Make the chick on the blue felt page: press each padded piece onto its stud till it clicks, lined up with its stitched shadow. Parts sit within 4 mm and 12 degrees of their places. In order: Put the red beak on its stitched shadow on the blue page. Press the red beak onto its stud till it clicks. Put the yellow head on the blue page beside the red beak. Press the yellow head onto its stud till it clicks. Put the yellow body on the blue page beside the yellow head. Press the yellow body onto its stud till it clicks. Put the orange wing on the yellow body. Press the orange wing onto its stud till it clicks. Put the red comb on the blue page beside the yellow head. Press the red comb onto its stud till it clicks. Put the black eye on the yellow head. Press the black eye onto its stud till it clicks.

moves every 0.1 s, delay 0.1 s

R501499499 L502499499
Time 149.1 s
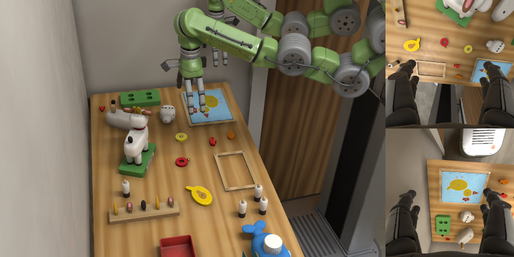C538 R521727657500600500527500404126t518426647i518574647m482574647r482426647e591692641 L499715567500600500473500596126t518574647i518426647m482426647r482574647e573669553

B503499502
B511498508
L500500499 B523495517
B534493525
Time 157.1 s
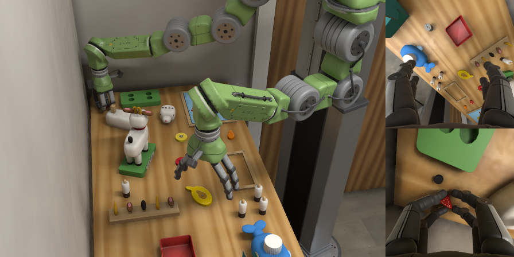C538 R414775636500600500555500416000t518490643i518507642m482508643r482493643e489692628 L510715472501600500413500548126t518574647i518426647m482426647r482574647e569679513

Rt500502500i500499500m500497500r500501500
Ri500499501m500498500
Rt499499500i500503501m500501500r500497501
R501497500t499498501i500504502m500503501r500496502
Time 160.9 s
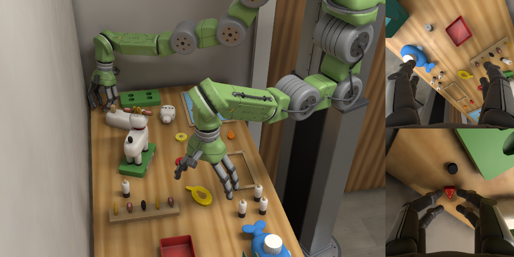C538 R412772634487596476588500452023t518481646i518520646m482519647r482481646e495698633 L510715472501600500413500548126t518574647i518426647m482426647r482574647e569679513

Rt500509497i500486495m500486495r500514495
Rt500513495i500480492m500480492r500520492
Rt500513495
Rt500513495i500482493r500510496
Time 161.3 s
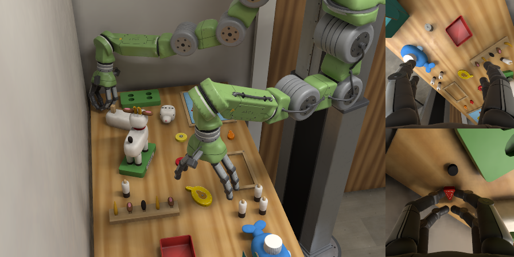C538 R413773634487596476588500452013t518485646i518514645m482506643r482494643e495699633 L510715472501600500413500548126t518574647i518426647m482426647r482574647e569679513

hold
hold
R501497499e500508499 Le499499499
R501495499
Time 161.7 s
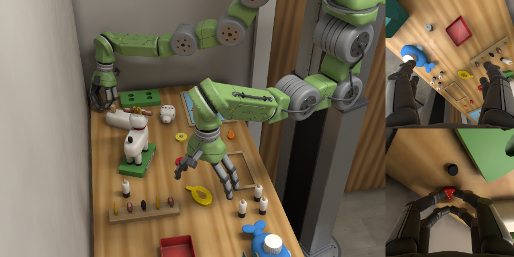C538 R413773634487596476588500452013t518485646i518514645m482506643r482495643e495699633 L510715472501600500413500548126t518574647i518426647m482426647r482574647e569679513

R502490500
R505484500
R511479499500499500500
R516477498500498500500
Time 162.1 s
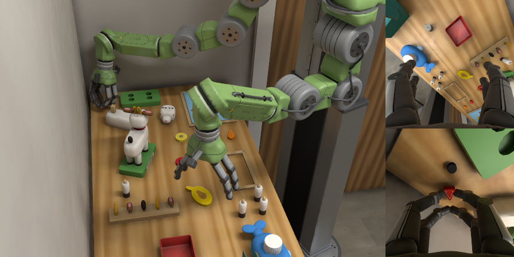C538 R413770634487596476588500452013t518486646i518514646m482506643r482495643e497701632 L510715472501600500413500548126t518574647i518426647m482426647r482574647e569679513

R524477497500495500500
R532479496500492500500
R538483495500488500500
R541486494500485499500
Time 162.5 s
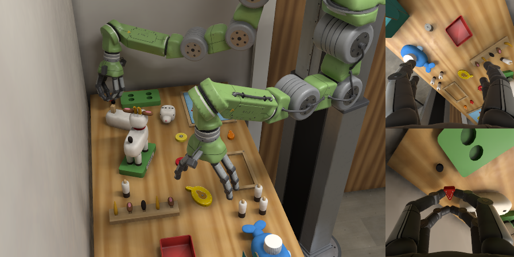C538 R422761633488596476590501457013t518486646i518514646m482506643r482495643e505703631 L510715472501600500413500548126t518574647i518426647m482426647r482574647e569679513

R539490495500485499500
R534494496500486499500
R526498497500489499500
R517499498500492499500
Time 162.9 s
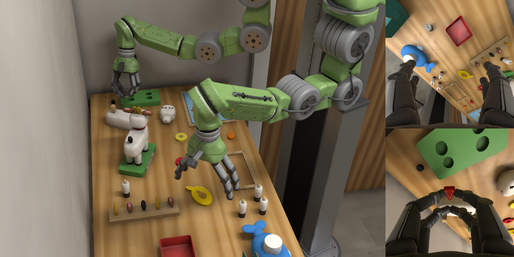C538 R438756631493596474597501476013t518486646i518514646m482506643r482495643e517705629 L510715472501600500413500548126t518574647i518426647m482426647r482574647e569679513

R509500499
hold
hold
hold
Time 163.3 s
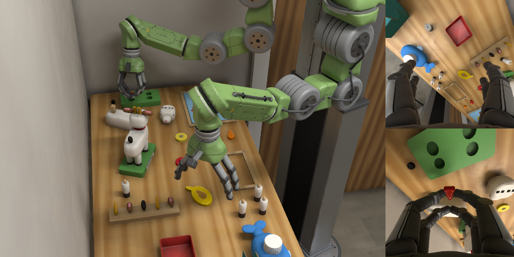C538 R443756630495596474599500483013t518486646i518514646m482506643r482495643e520705628 L510715472501600500413500548126t518574647i518426647m482426647r482574647e569679513

B497502498
B490509493
B479519485
B468529477
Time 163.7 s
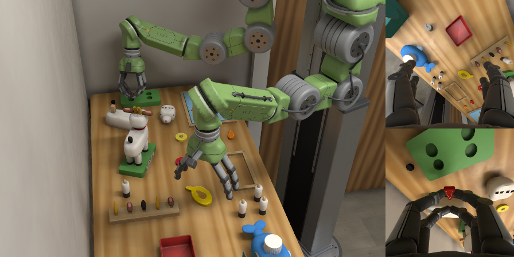C538 R444757631496596474598500482013t518486646i518514646m482506643r482495643e522705628 L510715472501600500413501549126t518574647i518426647m482426647r482574647e571679513

B460536471
B456541468
B454542467
B455541468
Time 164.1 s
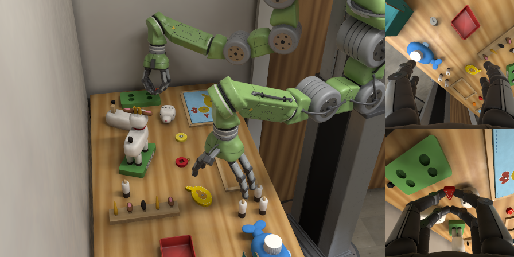C538 R469756637493596474597500475013t518486646i518514646m482506643r482495643e546705628 L523715474500600500417500556126t518574647i518426647m482426647r482574647e586679510

B461536471
B468529476
B478520483
B489510492
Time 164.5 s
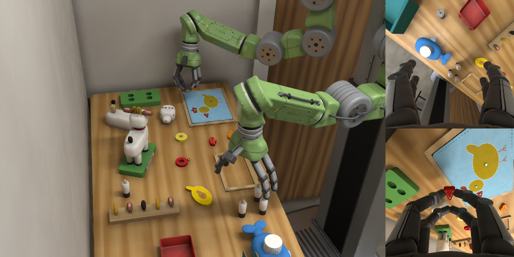C538 R496756642491596475594500467013t518486646i518514646m482506643r482495643e571705627 L536715474500600500422500563126t518574647i518426647m482426647r482574647e600679505

hold
hold
hold
hold
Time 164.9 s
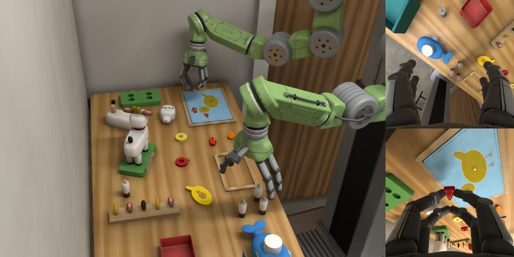C538 R500756642491596475594500465013t518486646i518514646m482506643r482495643e575705626 L537715475500600500423500564126t518574647i518426647m482426647r482574647e603679504

hold
hold
hold
hold
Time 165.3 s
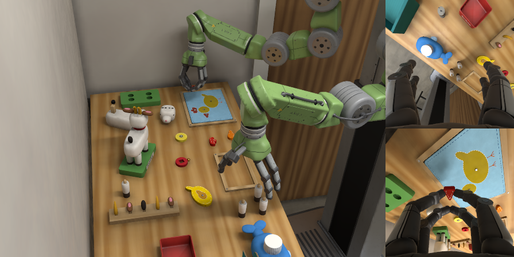C538 R500756643491596475594500465013t518486646i518514646m482506643r482495643e576705626 L537715475500600500423500564126t518574647i518426647m482426647r482574647e603679505

hold
hold
R503501498500499500500
R506502494500496500500
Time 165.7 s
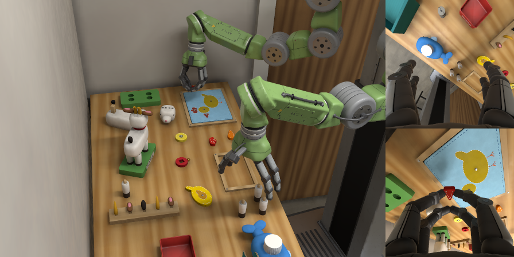C538 R500757642491596475594500465013t518486646i518514646m482506643r482495643e575705626 L537715475501600500423500564126t518574647i518426647m482426647r482574647e603679504

R511504485500491500500
R516506475500485500500
R521510466500479500500
R523511461500476500500
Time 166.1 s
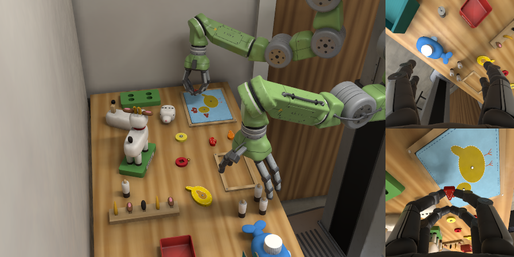C538 R504759637494596474597500477013t518486646i518514646m482506643r482495643e579706624 L537715475500600500423500564126t518574647i518426647m482426647r482574647e603679505

R523512463500477500500
R519511470499481500500
R513510481499488500500
R507508490499494500500
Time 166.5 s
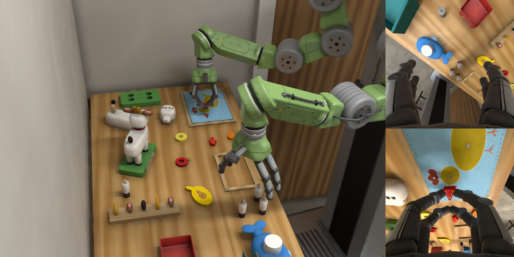C538 R513764622502597474600500509013t518486646i518514646m482506643r482495643e586708618 L537715475501600500423500564126t518574647i518426647m482426647r482574647e603679504

R503505496
hold
R500499500500500500500
R501499500
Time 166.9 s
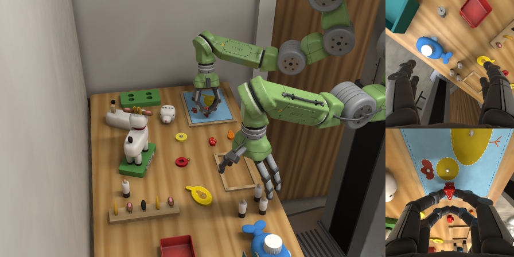C538 R514766619504596474599500514013t518486646i518514646m482506643r482495643e587708617 L537715475501600500423500564126t518574647i518426647m482426647r482574647e603679504

hold
hold
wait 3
R501500501
hold
